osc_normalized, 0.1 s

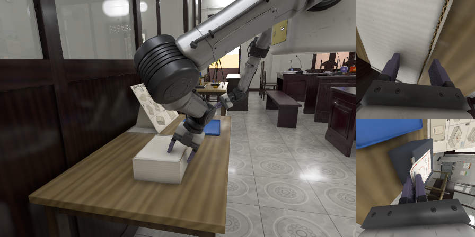R 317 -725 863, 86 2 -50, 50 1 86, 6. L 392 57 854, 43 0 -90, -90 0 -43, 66. Base. Camera 225 758 1172, 23 -94 -26, -97 -23 -3

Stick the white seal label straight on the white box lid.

[0.000, 0.000, 0.000, 0.000, 0.000, 0.000, 0.94, 0.000, 0.000, 0.000, 0.000, 0.000, 0.000, -0.40, 0.000, 0.000, 0.000]
